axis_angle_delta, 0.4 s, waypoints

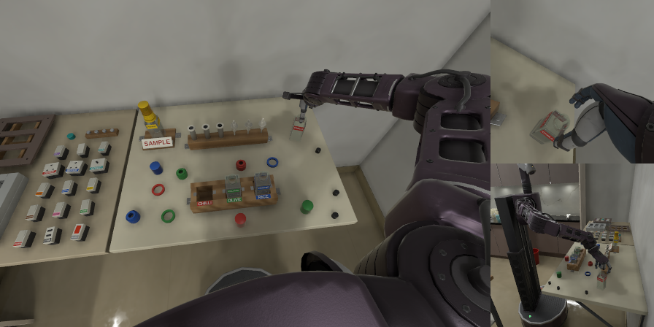R 569 -384 138, 0 0 -100, 85 -53 0, 62, tips 13 2 105, 20 77 106, 5 76 105, -8 34 56, -17 32 50. Base. Head -19 58. Camera 118 -25 662, 51 -17 -84, -32 -95 0

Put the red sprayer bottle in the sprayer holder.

position: -0.1 0.0 -0.4; rotation: -0.68 -0.53 -0.50 0.2; gripper: 5.7; thumb: 0.0 0.4 0.0; index: 0.0 -0.4 0.0; middle: 0.0 -0.5 0.0; ring: 0.0 0.0 0.0; little: 0.0 0.0 0.0
head: 0.1 0.0
